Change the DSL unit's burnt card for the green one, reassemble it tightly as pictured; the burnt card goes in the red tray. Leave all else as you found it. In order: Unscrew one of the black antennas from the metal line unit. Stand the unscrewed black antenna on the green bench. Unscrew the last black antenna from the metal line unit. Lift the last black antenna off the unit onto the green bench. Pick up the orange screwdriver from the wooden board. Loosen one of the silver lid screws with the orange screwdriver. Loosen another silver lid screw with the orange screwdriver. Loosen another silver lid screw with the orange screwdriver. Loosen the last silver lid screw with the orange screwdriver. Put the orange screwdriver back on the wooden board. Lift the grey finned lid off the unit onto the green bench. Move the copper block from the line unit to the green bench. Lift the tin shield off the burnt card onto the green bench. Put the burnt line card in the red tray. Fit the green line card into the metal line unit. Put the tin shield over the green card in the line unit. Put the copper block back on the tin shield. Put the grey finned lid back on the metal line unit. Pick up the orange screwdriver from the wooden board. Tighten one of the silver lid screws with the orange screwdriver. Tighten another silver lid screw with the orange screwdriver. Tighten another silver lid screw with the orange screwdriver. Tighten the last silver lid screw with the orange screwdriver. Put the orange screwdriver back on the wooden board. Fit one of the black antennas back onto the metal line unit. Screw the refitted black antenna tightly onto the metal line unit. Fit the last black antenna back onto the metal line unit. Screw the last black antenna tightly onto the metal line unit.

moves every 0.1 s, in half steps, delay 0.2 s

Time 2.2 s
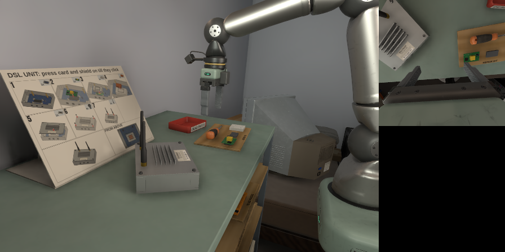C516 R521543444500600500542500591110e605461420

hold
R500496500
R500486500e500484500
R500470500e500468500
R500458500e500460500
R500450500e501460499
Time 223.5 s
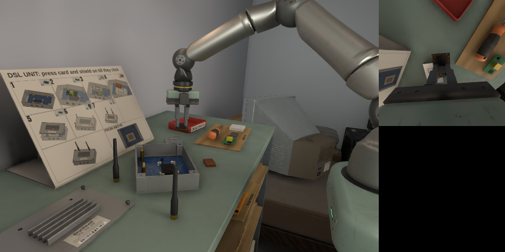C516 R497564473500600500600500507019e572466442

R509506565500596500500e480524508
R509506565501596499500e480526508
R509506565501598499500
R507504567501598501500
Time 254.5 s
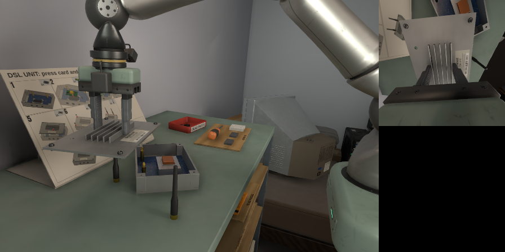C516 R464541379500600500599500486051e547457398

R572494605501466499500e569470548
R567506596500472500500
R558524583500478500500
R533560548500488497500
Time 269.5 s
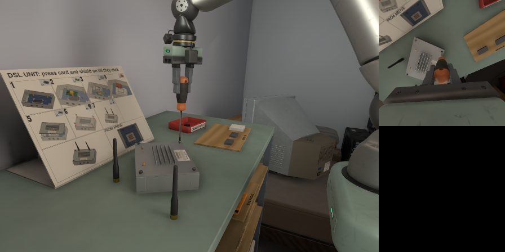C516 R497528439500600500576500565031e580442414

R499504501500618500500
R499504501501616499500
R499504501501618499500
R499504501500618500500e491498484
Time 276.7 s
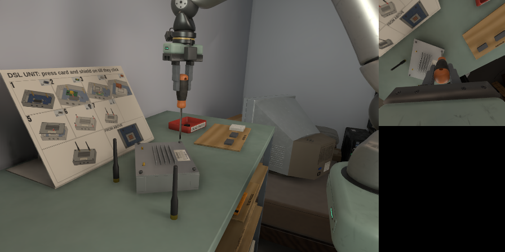C516 R497526439500600500572500569031e579441412

R500500500500382500500
R500500500500382500500e513514534
R500500503500384500500
R500502503500384500500
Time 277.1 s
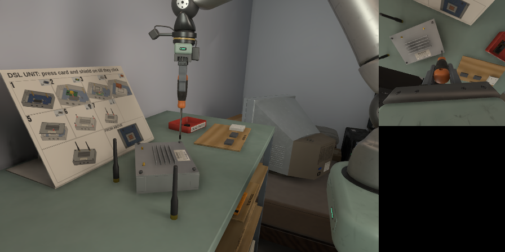C516 R497526439500600500490500600031e582443418

R500500500500382500500
R500500500500382500500e511524539
R499500501500384500500
R497502503500384500500
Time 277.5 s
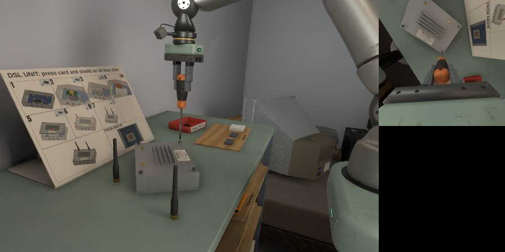C516 R497527439500600500423500564031e584446426

R499500501500390500500
R500500500500432500500
R500500500500478500500
hold
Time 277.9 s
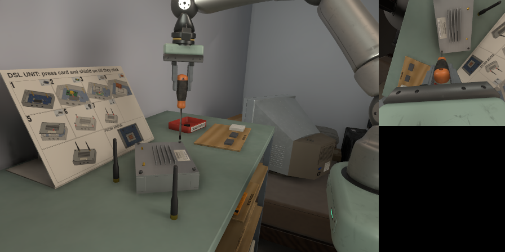C516 R497527440500600500402500482031e586452434

R500500500500500500500
hold
R499508499
R499516499500508500500e500506508
R500514500500548500500
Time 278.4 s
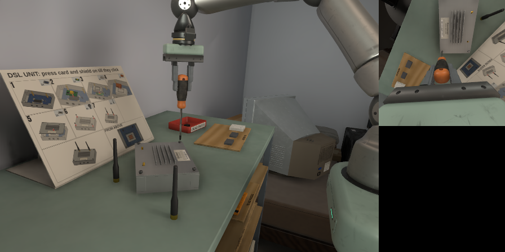C516 R497527440500600500404500472031e586453435

R503506500500590500500
R501506499500610500500
R501506499500616500500
R501506499500616500500e492480464
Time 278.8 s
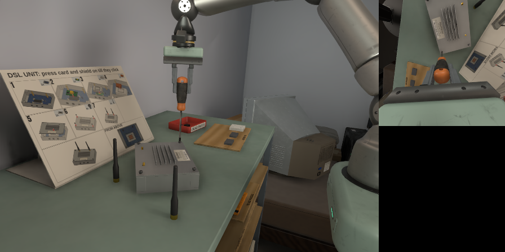C516 R497528440500600500400500496031e585451433

R501506499500616500500
R501506499500616500500
R500506497500616500500
R499506499500616500500e488488473
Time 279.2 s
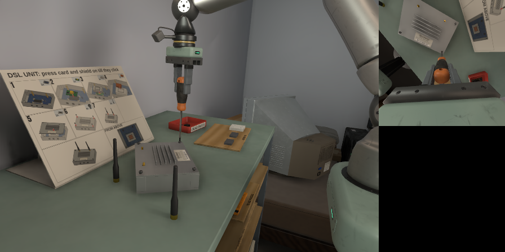C516 R497528439500600500432500574031e583446425

R499506499500614500500
R500506500500614500500
R499506499500616500500
R500506500500616500500
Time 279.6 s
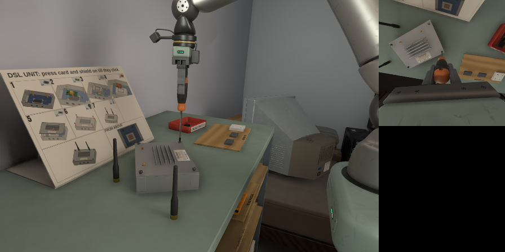C516 R497528439500600500524500597031e581443418

R499506501500616500500e488496481
R499506501499616499500
R499506501499616499500
R500506500501616499500
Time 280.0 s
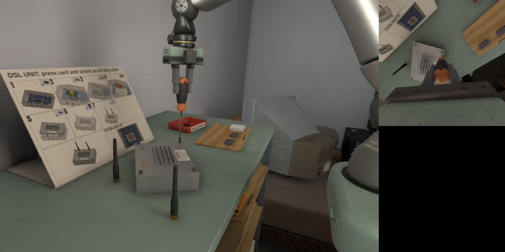C516 R497528439500600500590500544031e579441412

R500506500501616499500
R499506501500614500500
R500506503500616500500e492500488
R501504501500616500500
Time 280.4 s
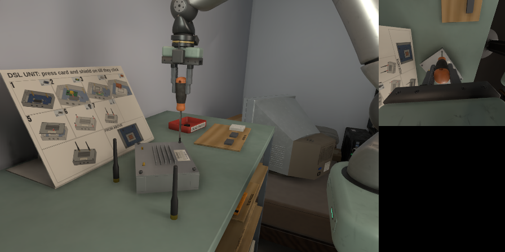C516 R496529439500600500591500460031e576440407

R501500501500602500500
R500492500500534500500
R500484500500458500500
R501486499500410500500
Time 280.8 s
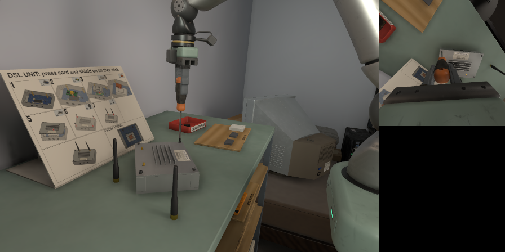C516 R496529439500600500532500405031e574440404

R500494497500390500500
R501500499500384500500
R500500500500384500500e512504525
R500500500500384500500
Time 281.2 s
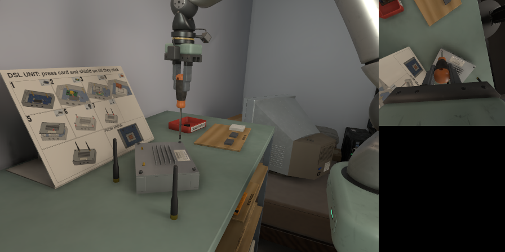C516 R497526439500600500570500428031e576440405

R503500500500382500500
R503500500500382500500
R503500500500382500500
R501502501500382500500e512508527
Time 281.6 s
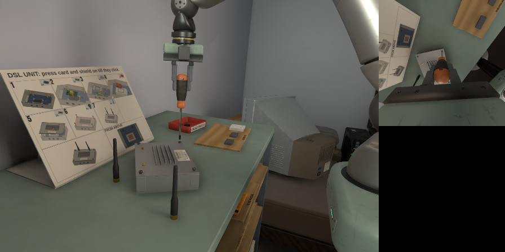C516 R497526439500600500600500509031e578440410

R501500499500384500500
R501500501500384500500
R500500500501382499500e510510532
R500502503501382499500
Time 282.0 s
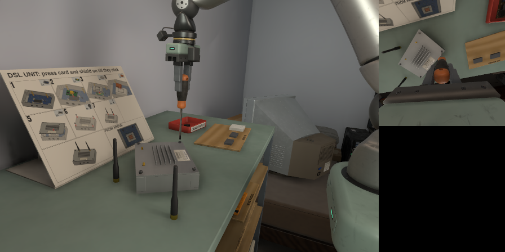C516 R497527439500600500545500589031e581442415

R500502503500384500500
R500500500499384501500
R501500501500382500500
R500500503500382500500e510524540
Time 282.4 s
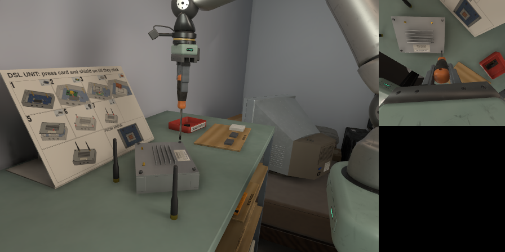C516 R497527439500600500459500591031e583444422

R499500501500382500500
R499500501500384500500
R497500500500392500500
R499500501500432500500e505520528
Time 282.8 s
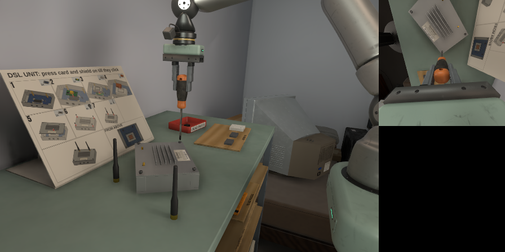C516 R497527440500600500403500524031e585449430

R500500500
R501500499500496500500
hold
hold
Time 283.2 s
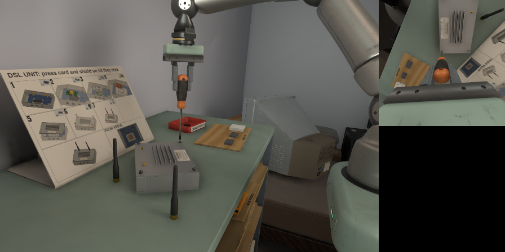C516 R497527440500600500404500472031e586453435

R500510500
R499516501500508500500
R500512500500548500500
R501506499500592500500
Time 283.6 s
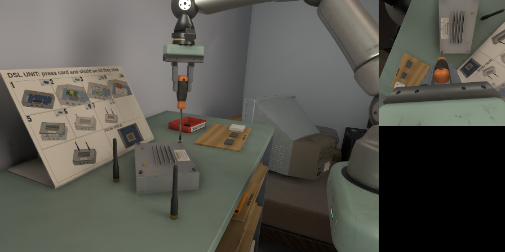C516 R497528440500600500404500472031e586453435

R501506499500612500500
R501506499500614500500
R501506499500614500500e490482466
R501506499500616500500
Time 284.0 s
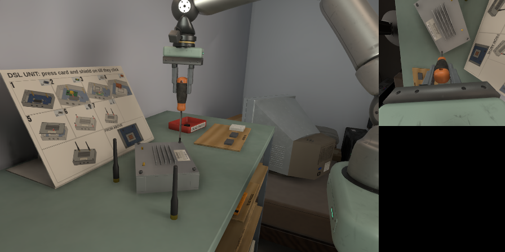C516 R497529440500600500402500518031e585449430

R500506497500616500500
R500506497500616500500
R499506499499616499500e487490474
R499506499499616499500
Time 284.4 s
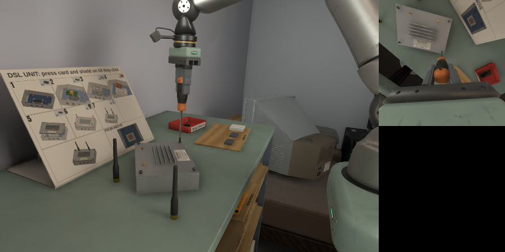C516 R497529439499600500460500591031e583445421

R499506499500616500500
R499506499500616500500
R499506501500616500500e488496481
R499506501500616500500
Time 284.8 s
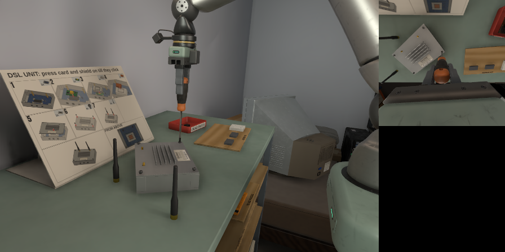C516 R497529439500600500544500590031e580442415

R500506500500616500500
R500506500500616500500
R499506501500614500500
R499506501499614499500
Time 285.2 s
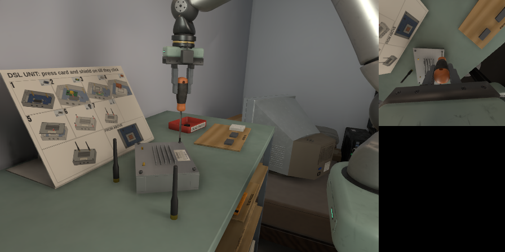C516 R497529439500600500597500523031e578441410

R499506501499616499500e489500488
R500506500500616500500
R501504501500616500500
R500500500500602500500
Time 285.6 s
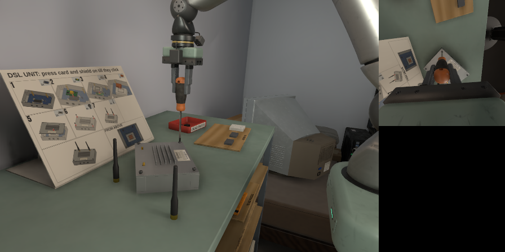C516 R496529439500600500587500450031e575440406

R500492500500534500500
R500484500500458500500
R500486500500410500500
R500496500500390500500e511502520
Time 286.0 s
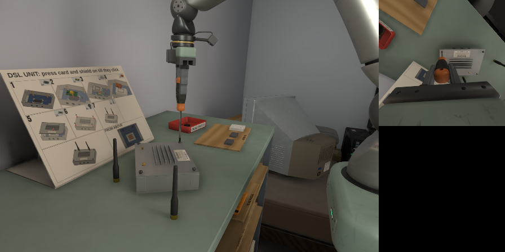C516 R496528439500600500532500405031e574440403

R501500499500384500500
R501500499500384500500
R500500497500384500500
R501500499499382499500
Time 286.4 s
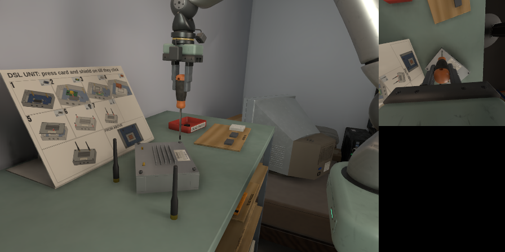C516 R497527439500600500589500455031e576440406

R503500500500382500500e513506526
R503500500500384500500
R503500500500384500500
R500500500500382500500
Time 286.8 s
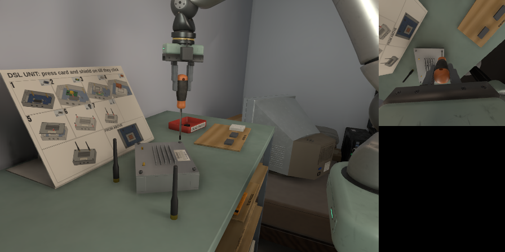C516 R497527439500600500591500542031e579441410

R501502501500382500500
R501502501500382500500e513510532
R501500501500382500500
R500500503500384500500
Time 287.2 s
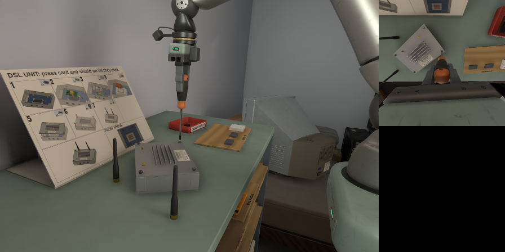C516 R497527439500600500524500597031e581442415

R499500501500384500500
R499500501500382500500e513518537
R500500503500382500500
R500500503500384500500
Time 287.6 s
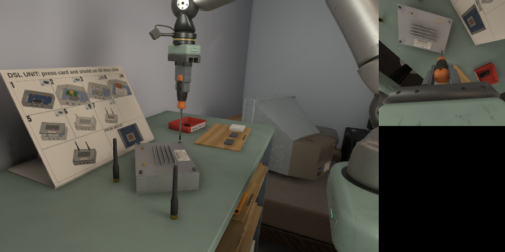C516 R497527439500600500449500586031e583445422

R499500499500382500500
R499500501500390500500e510526540
R499500501500434500500
R500500500499478501500
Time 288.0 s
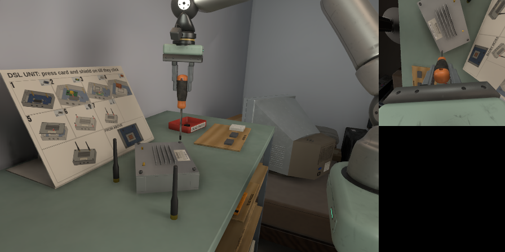C516 R497527439500600500400500501031e585449430

hold
R500500500500500500500
R500502500
R500510500
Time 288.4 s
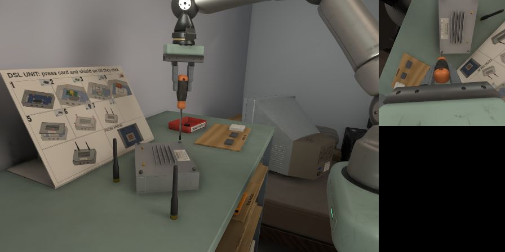C516 R497527440500600500404500472031e586452434

R500516503500508500500
R500512500500548500500
R501506499500592500500
R503506497501610499500
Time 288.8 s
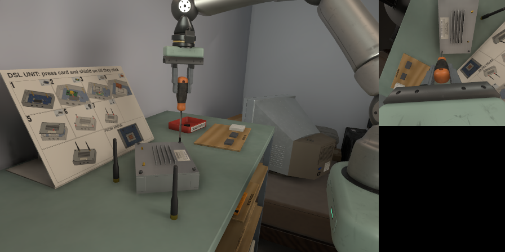C516 R497529440500600500403500474031e586452434

R501506499501614499500e490480466
R501506499500616500500
R501506499500616500500
R500506497501616499500
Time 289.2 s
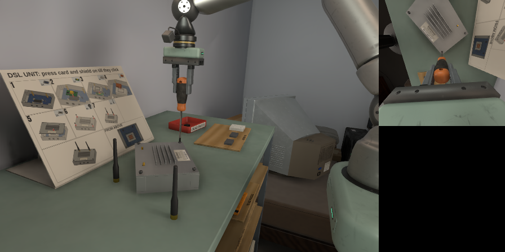C516 R497529439500600500412500548031e584447427

R499506499500616497500
R500506500499616499500
R501506499500616500500e490492477
R500506497501614499500
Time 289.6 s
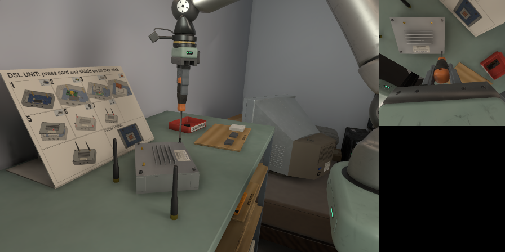C516 R497529439500600500470500595031e581443419

R499506499500614500500
R499506499500616500500
R497506500500616500500
R499506501499616499500
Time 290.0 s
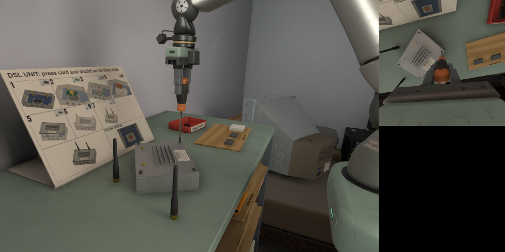C516 R497529439500600500553500585031e579442413

R499506501500616500500e489498485
R500506500500616500500
R499506501500616500500
R499506501501616499500
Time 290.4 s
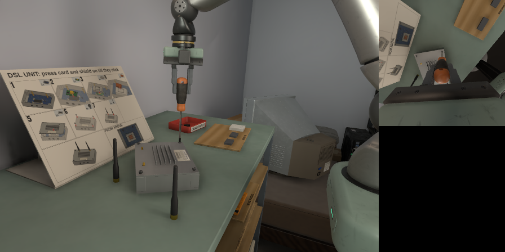C516 R497529439500600500599500513031e577441409

R499506501501616499500
R501504501500616500500
R501500501500602500500
R500492500500532500500
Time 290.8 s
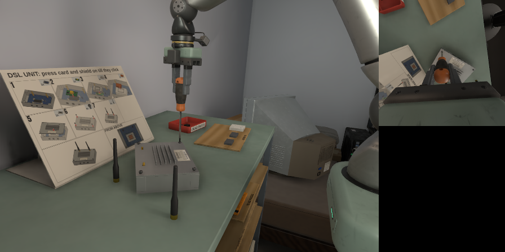C516 R496529439500600500574500432031e574440404

R500484500501456499500e509500510
R501486499500412500500
R501496499500392500500
R500500497500384500500
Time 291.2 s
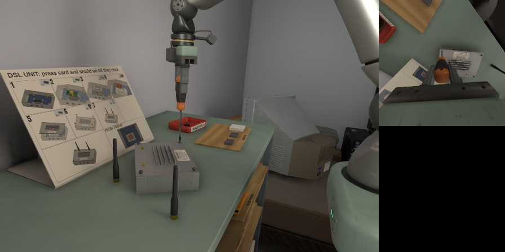C516 R496528439500600500538500408031e574440403

R501500499499384499500
R501500501499384499500
R501500499500382500500
R501500499500382500500e515504525
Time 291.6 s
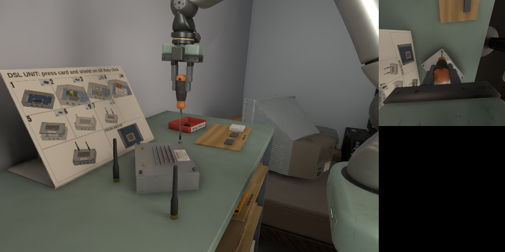C516 R497527439500600500597500475031e576440406

R501500499500382500500
R501502501500382500500
R501500499500382500500
R501500501500384500500
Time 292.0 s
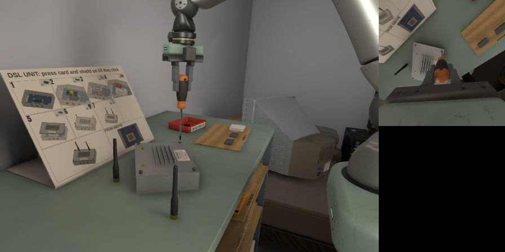C516 R497527439500600500579500561031e579441411

R503500503499384499500e513510532
R501500501500382500500
R500502503500382500500
R499500501500384500500
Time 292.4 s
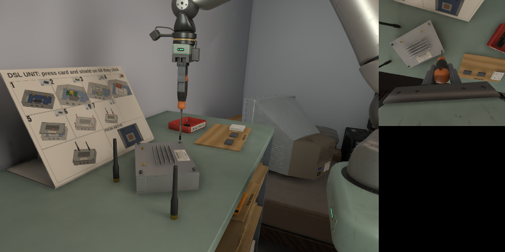C516 R497527439500600500502500600031e581442417

R499500501500384500500e511518536
R500500503500382500500
R500500503500382500500
R499500501500382500500
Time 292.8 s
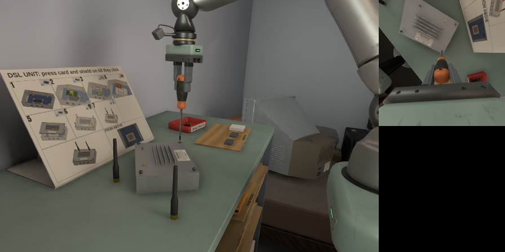C516 R497527439500600500423500564031e583446424

R499500499500392500500e508524539
R499500499500434500500
R500500500500476500500
hold
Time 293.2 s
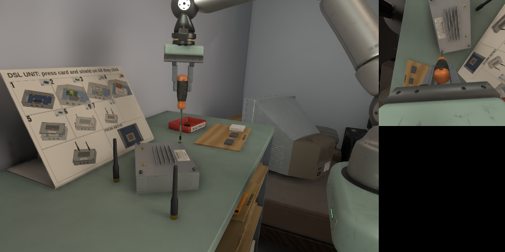C516 R497527440500600500400500491031e585450432

hold
R500510503
R499518501500508500500
R500514500500548500500
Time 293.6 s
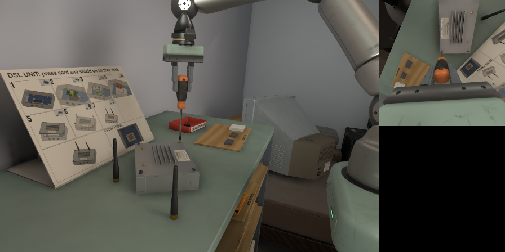C516 R497527439500600500404500471031e586451433

R503506497500592500500
R503506497500612500500
R501506499500614500500
R501506499500616500500e488484470
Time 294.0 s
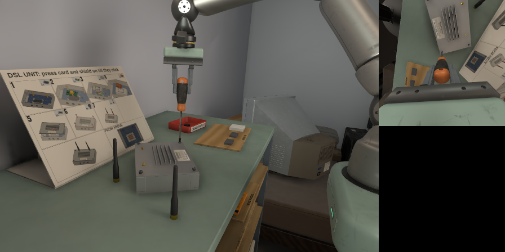C516 R497529440500600500400500507031e585449430

R500506497500616500500
R500506497500616500500
R499506499500616500500
R499506499500616500500
